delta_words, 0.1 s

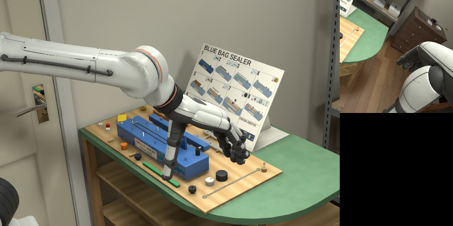R 33 633 1030, 0 100 0, 88 0 47, 136, tips 21 -16 175, 30 148 177, 6 149 178, -18 150 173, -40 147 146. Base. Camera 960, -2 44 90, 100 5 0

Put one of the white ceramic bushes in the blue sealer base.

R away 2 tipaway 0 B513526510
